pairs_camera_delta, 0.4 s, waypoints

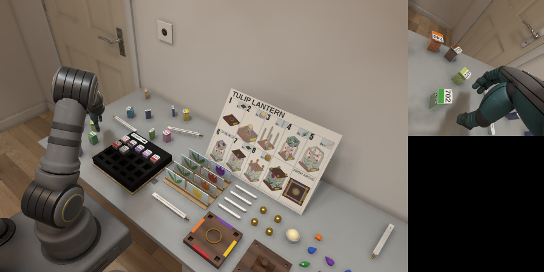R -427 -47 1149, -5 76 65, -26 -64 73, 50, tips 13 8 104, 18 71 105, 4 70 105. Base. Camera 1627, 5 -76 -65

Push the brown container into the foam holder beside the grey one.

position x=-2 y=+0 z=+2 rotation rx=-0.1 ry=+0.1 rz=-0.1 grip=-1 thumb thumb_x=+0 thumb_y=+0 thumb_z=+0 index index_x=+0 index_y=+0 index_z=+0 middle middle_x=+0 middle_y=+1 middle_z=+0 | base forward=-1 left=+101 turn_left=+0.0
